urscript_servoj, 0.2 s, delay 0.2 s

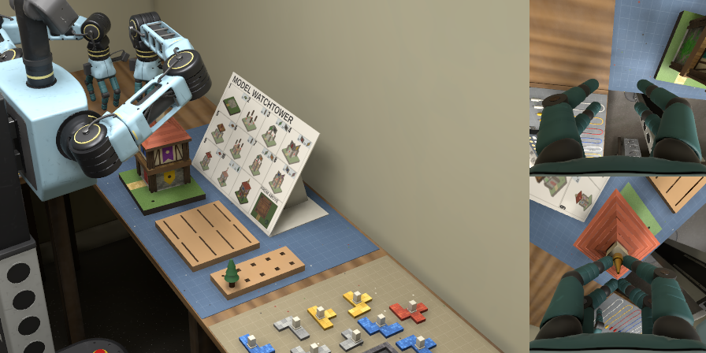R joints 110 -4 -92 82 -69 90 48, 376 111 253, -2 -1 -100, -79 -61 2, 10, tips 18 -13 131, 19 13 131, -19 6 130, -19 -6 130. L joints 120 91 -113 136 -85 95 -42, 329 319 190, 0 0 -100, 5 -100 0, 50, tips 19 33 131, 19 -33 131, -19 -33 131, -19 33 131. Torso joints 692. Base. Camera -499 -1705 1305, 48 69 -54, 83 -57 0
servoj([1.9124, -0.0664, -1.6133, 1.4340, -1.2104, 1.5646, 0.8333]) # right
rq_move(233) # right
set_thumb([0.018, -0.013, 0.131]) # right
set_index([0.019, 0.013, 0.131]) # right
set_middle([-0.019, 0.006, 0.130]) # right
set_ring([-0.019, -0.006, 0.130]) # right
servoj([2.0917, 1.5948, -1.9674, 2.3704, -1.4899, 1.6656, -0.7407]) # left
rq_move(141) # left
set_thumb([0.019, 0.033, 0.131]) # left
set_index([0.019, -0.033, 0.131]) # left
set_middle([-0.019, -0.033, 0.131]) # left
set_ring([-0.019, 0.033, 0.131]) # left
set_torso([0.692])
set_base([0.000, 0.000, 0.0000])

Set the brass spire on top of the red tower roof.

servoj([1.9068, -0.0650, -1.6191, 1.4395, -1.2156, 1.5573, 0.8355]) # right
rq_move(210) # right
set_thumb([0.018, -0.019, 0.131]) # right
set_index([0.019, 0.019, 0.131]) # right
set_middle([-0.019, 0.012, 0.131]) # right
set_ring([-0.019, -0.012, 0.130]) # right
set_thumb([0.019, 0.033, 0.132]) # left
set_middle([-0.019, -0.032, 0.131]) # left
set_ring([-0.019, 0.032, 0.131]) # left
set_base([0.000, 0.000, -0.0002])
